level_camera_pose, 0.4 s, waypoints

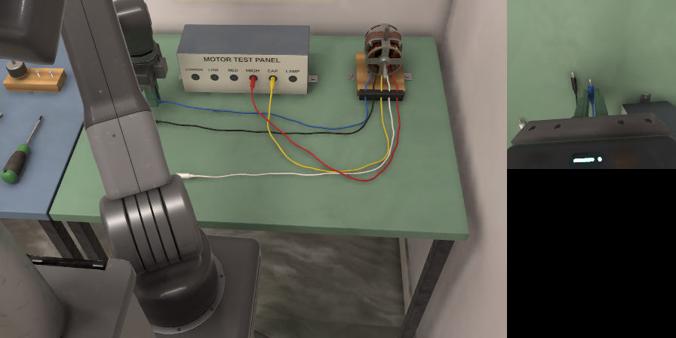R -283 856 916, 0 100 1, 10 -1 99, 10. Camera 1699, -5 77 63, 100 6 0
R429714479500600501510499599010

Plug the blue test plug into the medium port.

R441709477500600501552499585000
